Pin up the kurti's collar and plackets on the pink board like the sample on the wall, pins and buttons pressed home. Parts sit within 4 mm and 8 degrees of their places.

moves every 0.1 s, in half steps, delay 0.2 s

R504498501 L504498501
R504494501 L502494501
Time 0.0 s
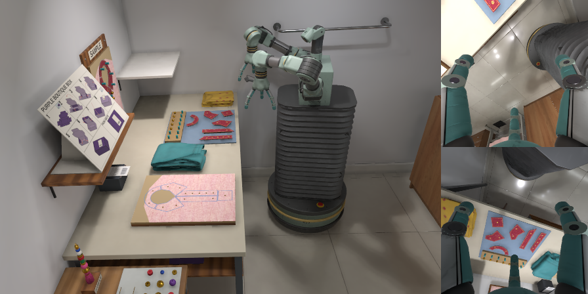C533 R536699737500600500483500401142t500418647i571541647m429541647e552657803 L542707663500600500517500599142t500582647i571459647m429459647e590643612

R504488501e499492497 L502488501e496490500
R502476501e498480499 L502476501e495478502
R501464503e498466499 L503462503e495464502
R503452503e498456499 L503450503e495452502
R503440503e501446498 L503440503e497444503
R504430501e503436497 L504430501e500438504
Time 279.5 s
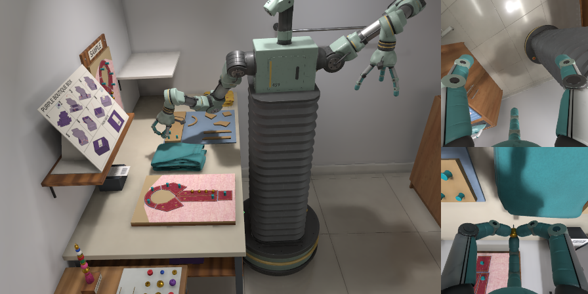C533 R409737636464593501453483414011t500485631i511506632m489506632e472713678 L649648572500600500400500498142t500582647i571459647m429459647e691585629

R551498334498502493500t500503498i496498497m503498498e370426438
R565500337t500504498i495497497m504498498e375426419
R578500341498500493500i495497496m505497497e390436396
R586502343498500493500e411450373
R589508346498500493500i495496496e436468357
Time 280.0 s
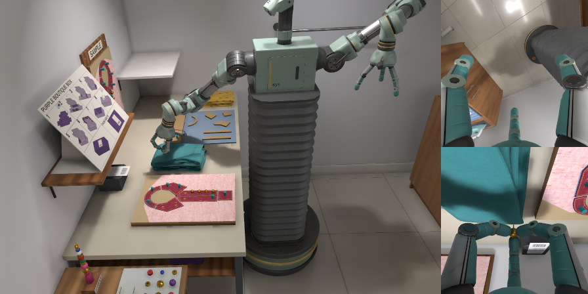C533 R417737601467595501452484414010t500485631i511506632m489506632e447701665 L649648572500600500400500498142t500582647i571459647m429459647e691585629

R590518351498500493500t500504497e464488348
R587534354498500493500e501520349
R585548362498500493500e535548354
R577558374498500493500e561564372
R567562394e573566396
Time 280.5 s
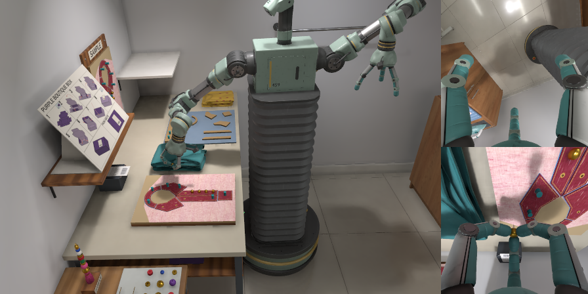C533 R434741571471596501451486414010t500485631i511506632m489506632e440699636 L649648572500600500400500498142t500582647i571459647m429459647e691585629

R548560424
R532556453
R517544476
R507532491t500504498i496497497m503498499
R502518499498500499500t500503498i497497497m501498499
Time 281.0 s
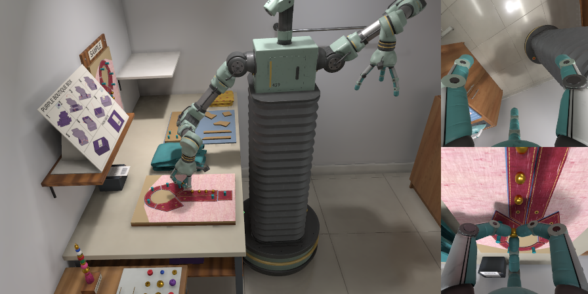C533 R445754554473596501450487414010t500485631i511506632m489506632e452709622 L649648572500600500400500498142t500582647i571459647m429459647e691585629

hold
hold
R499500502
hold
R499498502
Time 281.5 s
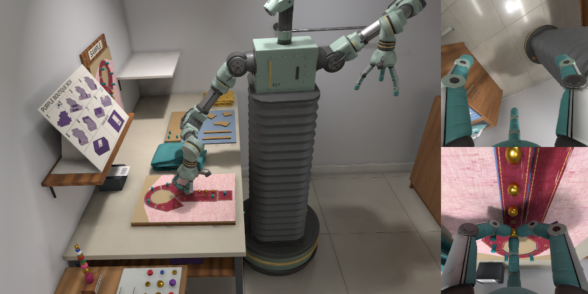C533 R445757553474596500451487414011t500485631i511506631m488505632e453711622 L649648572500600500400500498142t500582647i571459647m429459647e691585629

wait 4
R501496502
hold
hold
hold
R501500504
R501504504
R501508502
R499508502
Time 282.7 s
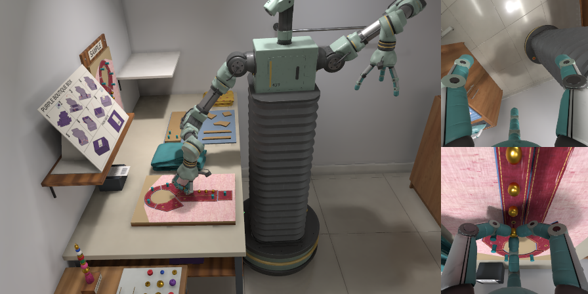C533 R445757553474596500451487414011t500485631i511506631m488505632e453711622 L649648572500600500400500498142t500582647i571459647m429459647e691585629

R499508502
R499508502
hold
hold
hold
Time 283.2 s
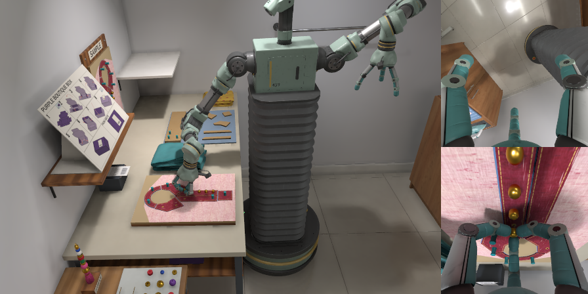C533 R445760553474596500451487414011t500485631i511506631m488505632e454711623 L649648572500600500400500498142t500582647i571459647m429459647e691585629

hold
R501504502
R501508502i498498498m502499499
Rt500501500i499499500m501500500
Rt500499500i501500500m499500500
R499500502t500497500i502501500m498501500
Rt500496500i503502500m496501500
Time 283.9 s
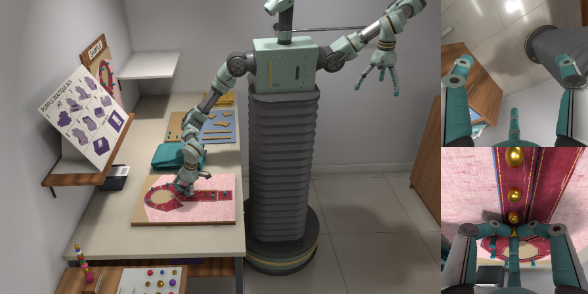C533 R446761553474596500450487414011t500485631i511506632m488506632e454712623 L649648572500600500400500498142t500582647i571459647m429459647e691585629

Rt500496500i504502500m496502500
Ri505503500m495504500
Rt500498501
Ri503502501
hold
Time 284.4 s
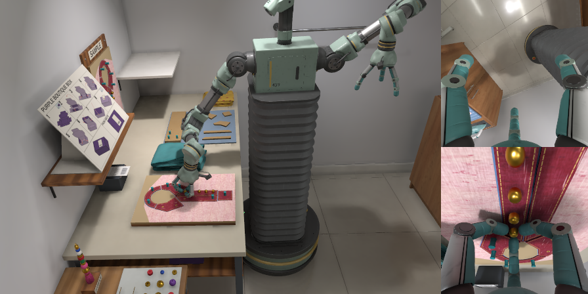C533 R445761553474596500451487414022t500480632i516509632m483509632e454712623 L649648572500600500400500498142t500582647i571459647m429459647e691585629

R500494500
R499480502t500499500
R499462504
R493442510e482486499
R487432525
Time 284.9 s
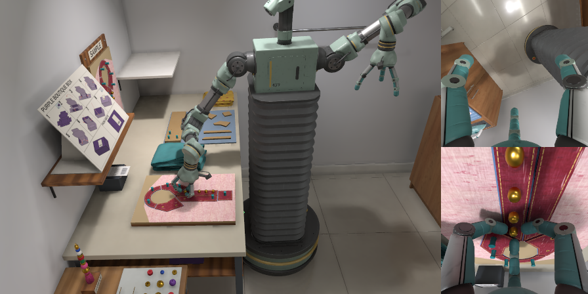C533 R445759553474596500451487414026t500479632i518510633m482510632e453711623 L649648572500600500400500498142t500582647i571459647m429459647e691585629

R471424552499500502500
R455422579e415422565
R438422607501500502500
R427426625501500502500
R422440638501500502500e455432637
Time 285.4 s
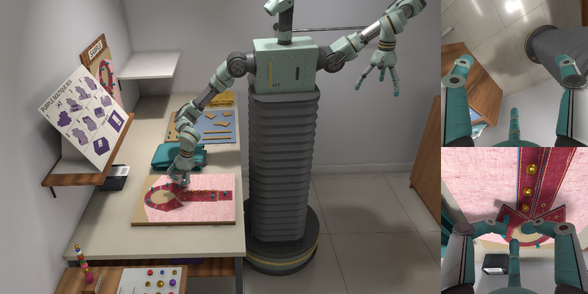C533 R441747561473596500451486414026t500478632i518510633m482510632e446705628 L649648572500600500400500498142t500582647i571459647m429459647e691585629

R417456645501500504500e496468646
R416474651501500504500e532502650
R414486657502500507500e558520647
R417492661e575530640
R424496666502502507500e586530630
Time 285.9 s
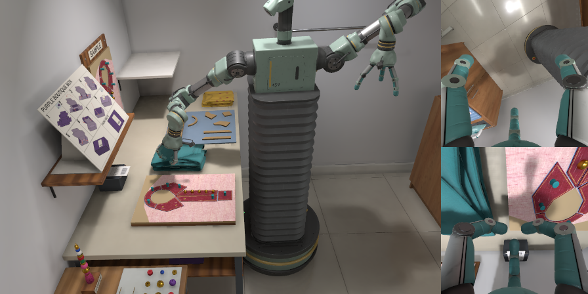C533 R423737591471596499451485414026t500478632i518510633m482510632e440694660 L649648572500600500400500498142t500582647i571459647m429459647e691585629

R435498671e596528623
R449498675500502506500e605526613
R464498677500500506500e617528602
R480498679502500507500e621524594
R497498680502500507500e626514590
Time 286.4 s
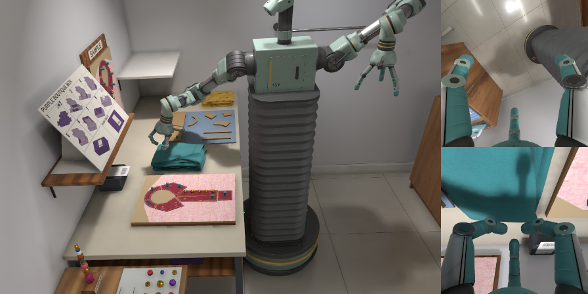C533 R411737624468595500451483414026t500478632i518510633m482510632e459700685 L649648572500600500400500498142t500582647i571459647m429459647e691585629

R511498680e627504586
R527502678501500504500e635498580
R539510671501500504500e643500567
R558536649500500506500e655516540
R570564620e659532512
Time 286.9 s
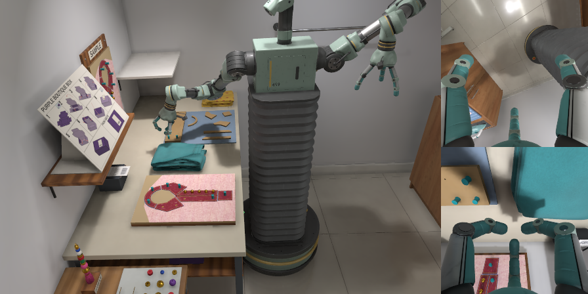C533 R412737659465594500452482414026t500478632i518510633m482510632e485702701 L649648572500600500400500498142t500582647i571459647m429459647e691585629

R570586582501500504500e644546483
R560594552
R540584526501500502500
R521570512
R507544504
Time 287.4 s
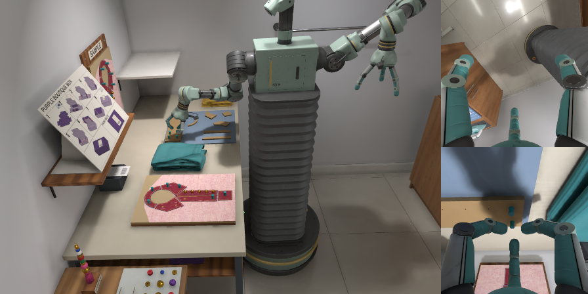C533 R425752676463593500452481414026t500478632i518510633m482510632e511709700 L650648572500600500400500498142t500582647i571459647m429459647e691585629

R501524502
hold
hold
hold
hold
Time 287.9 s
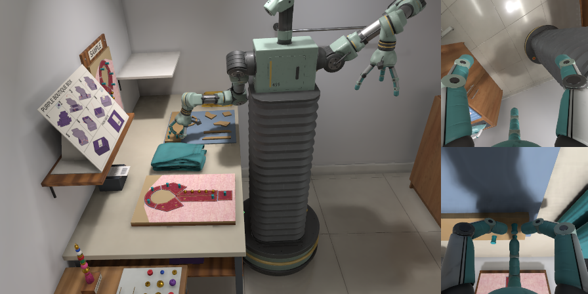C533 R426758676462593500452481414026t500478632i518510633m482510632e514711698 L650648572500600500400500498142t500582647i571459647m429459647e691585629

hold
hold
R498500499
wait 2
R487510501
R477518500
R477524500
R484522499t500504500i496498500m504498500
Rt500510500m509495500
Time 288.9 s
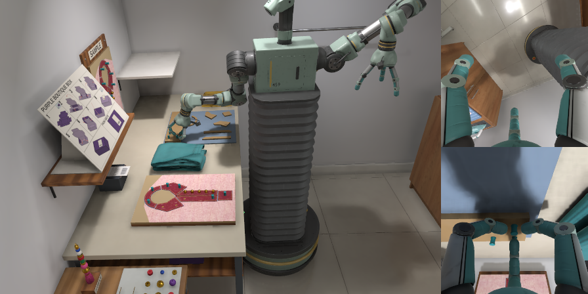C533 R423760676462593500452481414026t500478632i518510633m482510632e512712697 L650648572500600500400500498142t500582647i571459647m429459647e691585629

Ri495498500m504498500
R499502502t500503500i496498500m505498500
Rt500498500i496497500m501500500
Rt500499499i500499499m501499499
Rt500502499i498498498m503498497
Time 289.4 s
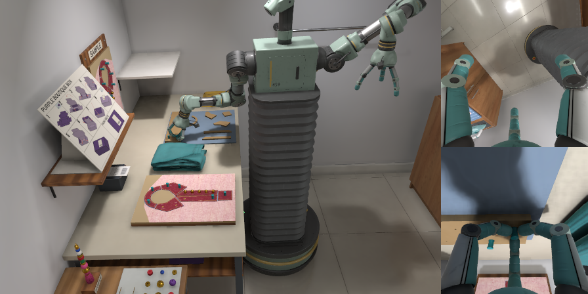C533 R423762676462593500452481414012t500486632i512507633m488507633e511712696 L650648572500600500400500498142t500582647i571459647m429459647e691585629

Rt500505498i496497496m506496495
R498498501
R498492501t500503499i496498498m504498498
R498484501m503498499e498500499
R500476500501500504500
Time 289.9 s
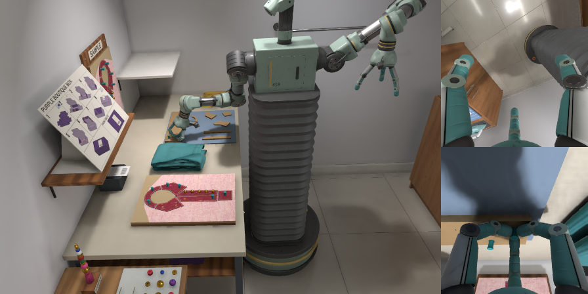C533 R423762676463593500452481414010t500487632i512506631m490506631e511712696 L650648572500600500400500498142t500582647i571459647m429459647e691585629

R500472500502500509500t500503498
R500478500
R499486502500500506500
hold
hold
